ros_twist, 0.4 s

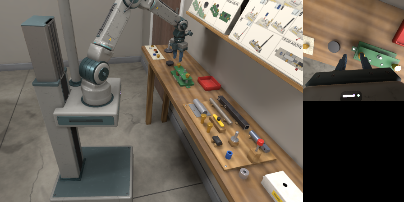R 527 340 98, 7 10 -99, 58 -81 -4, 41. Base. Camera 248 -942 679, 8 81 -58, 100 -6 6

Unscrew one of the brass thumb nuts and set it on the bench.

twist: {linear: {x: 0.020, y: -0.048, z: -0.016}, angular: {x: -0.20, y: 0.15, z: -0.14}}
gripper: {position: 0.041}
cmd_vel: {linear: {x: 0.000, y: 0.000}, angular: {z: 0.000}}
